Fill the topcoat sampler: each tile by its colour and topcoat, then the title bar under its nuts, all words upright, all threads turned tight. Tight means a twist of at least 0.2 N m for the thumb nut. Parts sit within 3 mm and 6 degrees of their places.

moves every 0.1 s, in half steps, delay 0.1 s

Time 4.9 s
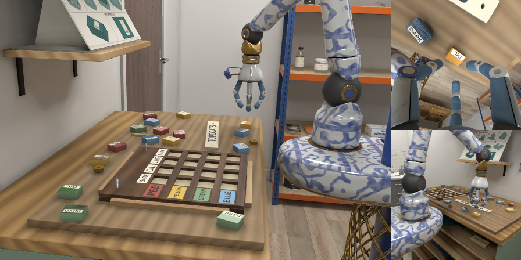C517 R545580603501600500517500599048t500464646i526515646m474515646e591471554

R496506498
R499500498498502501500
hold
hold
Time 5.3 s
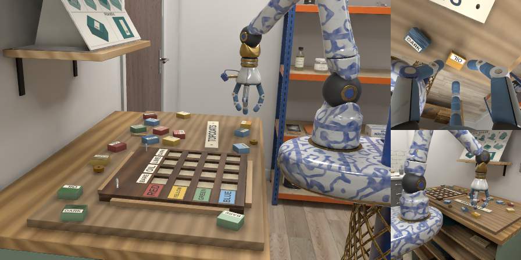C517 R544582602500600500524500597052t500466646i529517647m471517647e588471554

R500504500
R500510500
R500526500
R501540502
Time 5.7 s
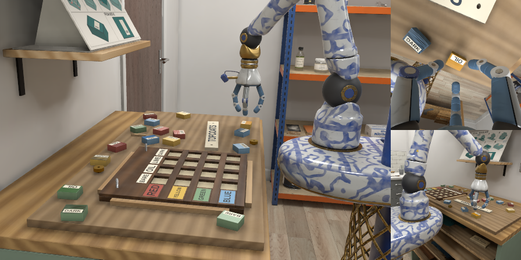C517 R544583602500600500523500597054t500466646i530517647m470517647e587471554

R503546501
R502544499e460512500
R500530500
R500516500
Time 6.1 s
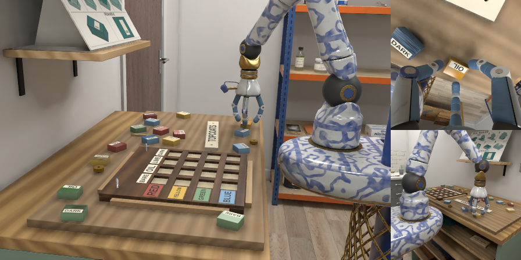C517 R544593602500600500523500597054t500466646i530517647m470517647e579474554

hold
hold
hold
Rt500504500i495497500m505497500
R500500500
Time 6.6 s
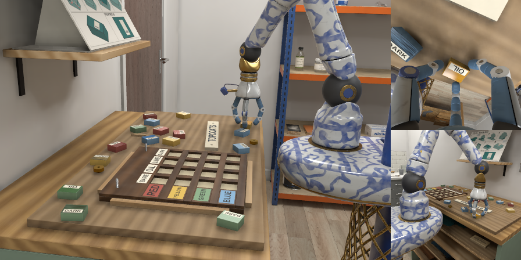C517 R544594602500600500523500597054t500466646i530517647m470517647e577475555

Rt500504500
Rt500504501i495497500m505497500
Rt500504500i495497500m505497500
Rt500505500i495497500m505497500
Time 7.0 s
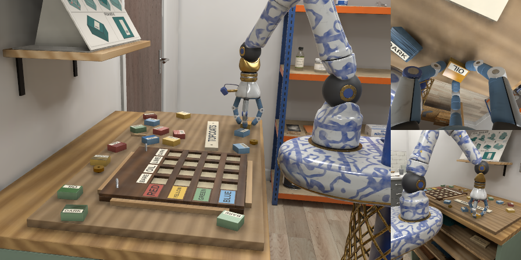C517 R544594602500600500523500597042t500471647i525514647m475514647e577475555

Rt500503499i496498498m504498498
Ri496498498m504498498
hold
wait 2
R500490500
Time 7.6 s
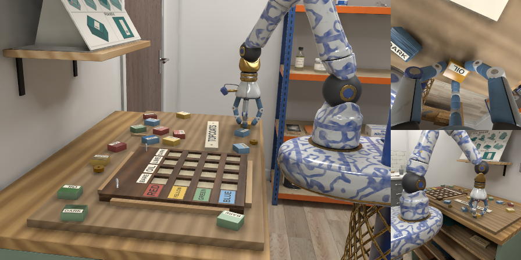C517 R544594602500600500523500597040t500472647i524513647m476513647e577475555

R500476500500498500500
R497458492500494500500
R494448480500486500500
R484460453500464500500
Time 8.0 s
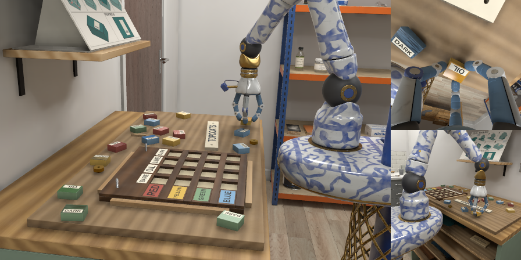C517 R544589602500600500521500598040t500472647i524513647m476513647e582473554

R470478426499442503500
R458492401499424503500
R454498384499412503500
R453500378499406503500i495499498m505499498
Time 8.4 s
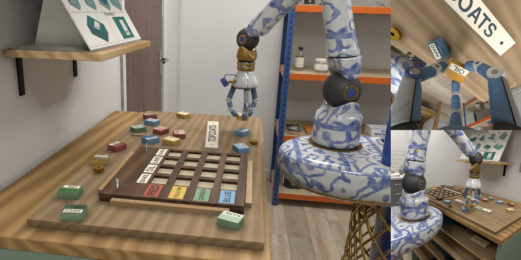C517 R538583587498600500482500598040t500472647i524513647m476513647e592470552

R453500378498404504500
R453500378498404504500i496499499m504499499
R452502376498404504500
R452502376499404506500
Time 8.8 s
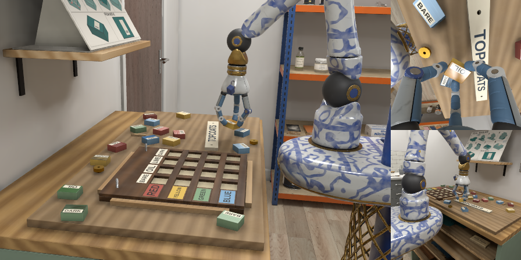C517 R527583560497600499422498563038t500473646i524513646m476513646e592470548

R452502376499404506500
R450500377501404504500
R449500376502404506500
R449502376502406506500
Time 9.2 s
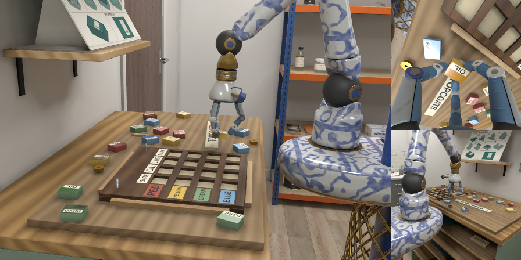C517 R517583533495600498400495496039t500473646i524513647m476513647e585472541

R452502376502406506500e457524454
R450502377502404506500e455528453
R450502377502404506500e451530455
R450502382503410508500
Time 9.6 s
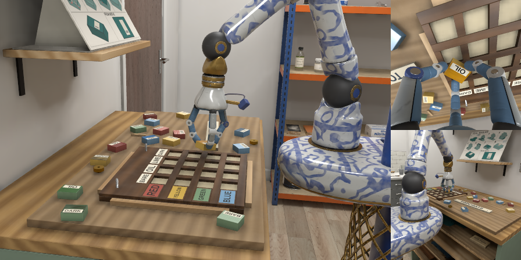C517 R506584506493600497428493431038t500473646i524513647m476513647e575477531

R454502391503416508500
R466502417502436506500
R477502448501458504500
R488506474499480503500
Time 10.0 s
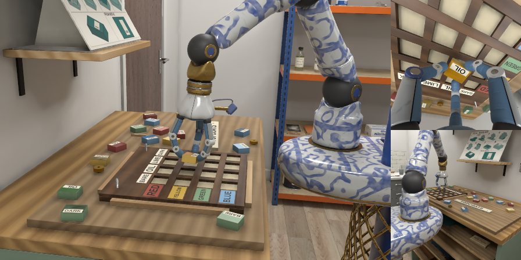C517 R498584483491600496479494402038t500473646i524513647m476513647e566484523

R496510491498494501500
hold
hold
hold
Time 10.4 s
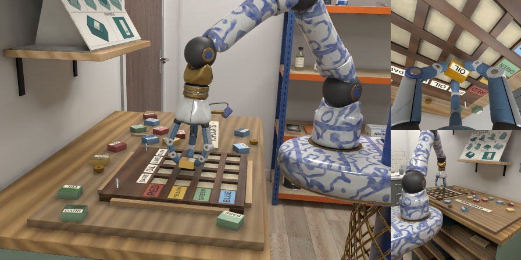C517 R496585480490599495489494401038t500474646i524513647m476513647e564486521

R499500503503500501500
R498502504506500501500
R497506502510502501500
R495510503512502499500
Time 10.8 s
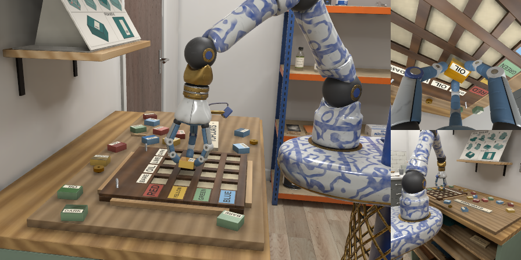C517 R496585480490599497489495401038t500473646i524513647m476513647e564486521

R498508504508500502500
R499508503
R501506502
R500506500
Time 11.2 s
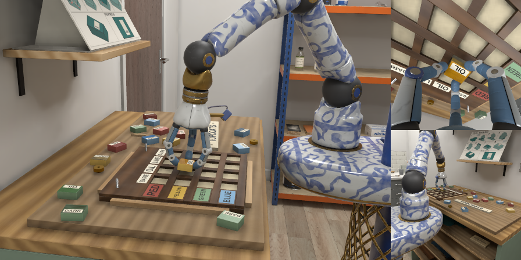C517 R495587481489599502488501401038t500473646i524513647m476513647e563488518

R500506500
R503504501
R504502502
R505502504501500497500
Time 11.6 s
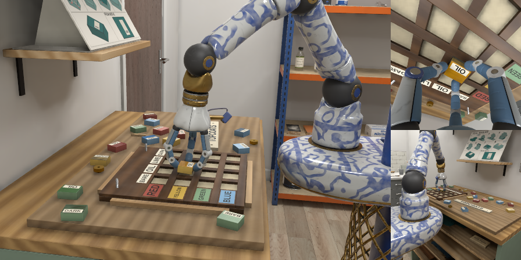C517 R495589481489599502488501401038t500474646i524513647m476513647e563488518

R501502502503500493500
R497502499506500491500
R496504498508500487500
R496506498508500487500
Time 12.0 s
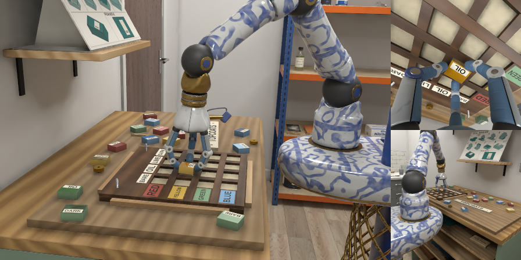C517 R496589481493600505488504401038t500474646i524513647m476513647e561490517

R496506498
R497504499
R500502500
hold
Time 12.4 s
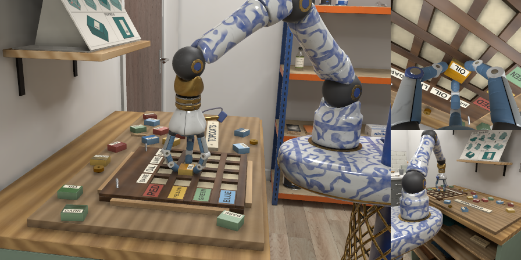C517 R495590481499600508488508401038t500474646i524513647m476513647e558493515

hold
hold
R499500498500502500500i497499499m503499499
R499498496t500498500i499501499m501501499
Rt500496500i502502500m498502500
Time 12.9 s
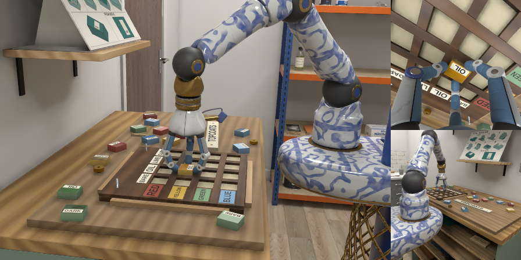C517 R495591481499600508488508401038t500474646i524513647m476513647e558494515

R499496498t500495500i502503500m497503500
R499492498i502503500
R500488500
R501482502
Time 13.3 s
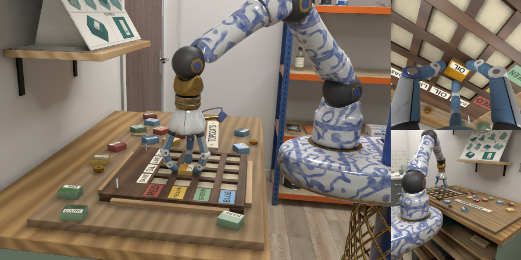C517 R495590480499600508488508401045t500469646i526515647m473515647e558494515

R503480505
R511482517499496498500
R525486534499492498500t500497500i503501500m497502500
R541492559499486498500
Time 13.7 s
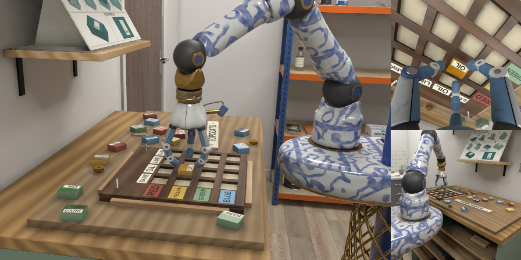C517 R496586482499600508489508401047t500468646i527516646m473515647e560491517

R557496580496480498500i503501500
R566498593495476496500
R571498600496476498500
R572498598496476498500
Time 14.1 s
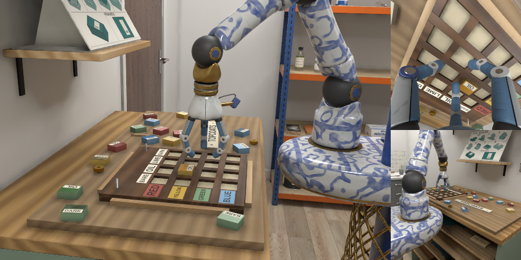C517 R507585498499600505503505400053t500466646i530517646m470517647e569481528

R572498598497474495500
R571498600497474495500
R570498598498476497500
R562498586497480499500
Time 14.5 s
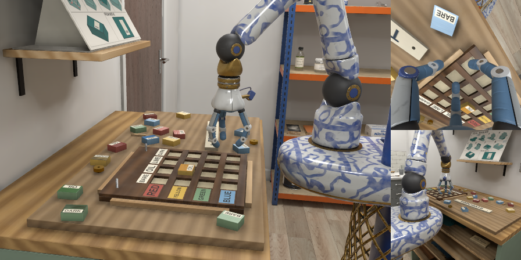C517 R523585519500600502522502402054t500465646i530517646m470517647e583473540

R550498568499484498500
R531500544501488497500
R514500522501494497500
R504500509
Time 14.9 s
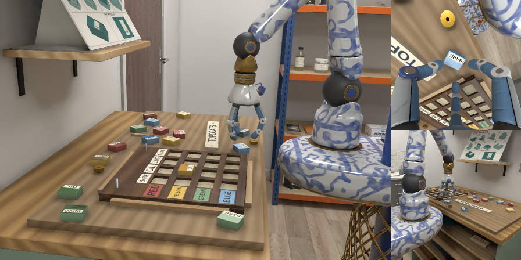C517 R534585534500600500534500406054t500465646i530517646m470517647e595470546

hold
R500500500500500500500
hold
hold
R498502501
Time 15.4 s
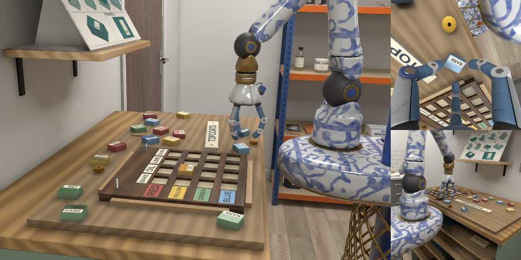C517 R534585535500600500534500406054t500465646i530517646m470517647e595470546

R498508501
R497520499
R497530499
R497534499
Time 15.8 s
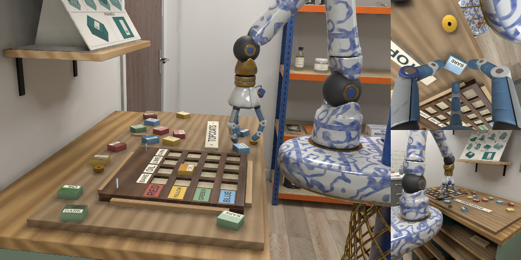C517 R534588535500600500534500406054t500465646i530517646m470517647e593470546

R498534501
R500524500
R500512500
R500504500
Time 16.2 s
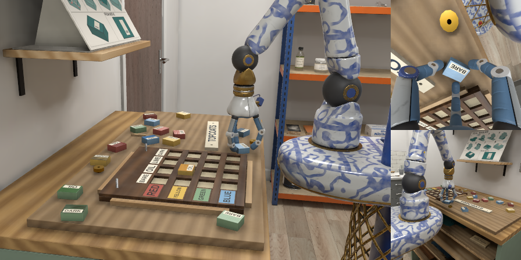C517 R533594535500600500534500406054t500465646i530517646m470517647e587471545

hold
hold
Rt500504500i496498500m505498500
hold
Rt500504500i496498500m504497500
